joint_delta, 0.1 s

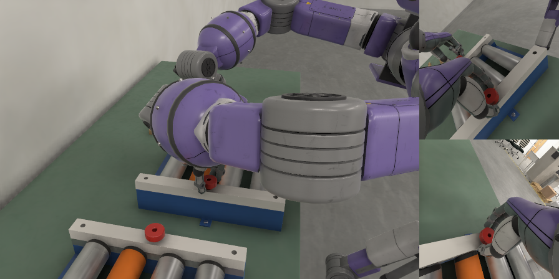R joints 132 18 -113 84 -68 108 14, 475 -121 896, 0 0 -100, -68 -74 0, 37, tips 16 21 125, 24 72 125, 6 73 125, -10 40 66. L joints 134 43 -116 94 136 -60 -77, 477 108 896, 0 2 -100, 34 94 1, 37, tips 15 -21 124, 23 -72 125, 7 -73 125, -10 -40 66. Torso joints 364. Base. Camera 357 684 1345, 17 -84 -51, -98 -21 1

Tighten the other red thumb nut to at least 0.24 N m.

R550489449604411456337501t500500500i500500500m500500500r500500499 L572555414623417703773499t500499500i500500500r500499500 T502
